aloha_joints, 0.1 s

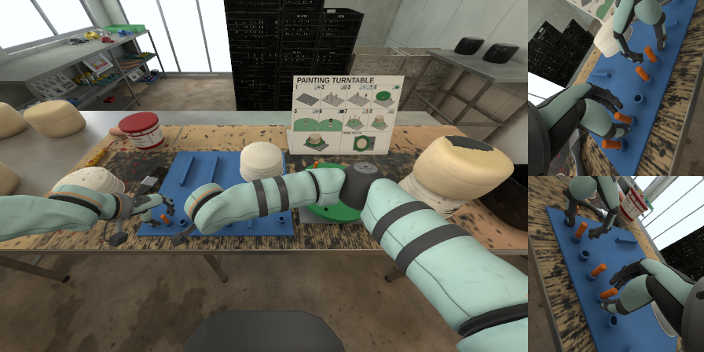R joints 85 12 -76 101 70 -99 110, 396 153 910, 0 0 -100, 88 47 0, 28, tips 13 19 105, 19 60 105, 6 60 105. L joints 83 101 -100 135 59 -34 56, 396 288 910, 0 0 -100, -88 47 0, 28, tips 12 -19 104, 20 -59 105, 5 -60 106. Torso joints 238. Base. Head 0 40. Camera 146 2 1362, 67 0 -74, 0 -100 0
[1.447, 1.756, -1.749, 2.361, 1.034, -0.594, 0.985, 0.34, 0.012, -0.019, 0.104, 0.020, -0.059, 0.105, 0.005, -0.060, 0.106, 1.481, 0.212, -1.330, 1.766, 1.220, -1.726, 1.916, 0.35, 0.013, 0.019, 0.105, 0.019, 0.060, 0.105, 0.006, 0.060, 0.105, 0.238, 0.000, 0.000, 0.000, 0.000, 0.700]

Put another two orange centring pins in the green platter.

[1.448, 1.756, -1.749, 2.360, 1.036, -0.594, 0.983, 0.31, 0.012, -0.022, 0.104, 0.020, -0.057, 0.105, 0.005, -0.056, 0.105, 1.480, 0.213, -1.330, 1.764, 1.219, -1.720, 1.907, 0.31, 0.013, 0.023, 0.105, 0.020, 0.058, 0.105, 0.006, 0.057, 0.105, 0.238, 0.000, 0.000, 0.000, -0.002, 0.700]
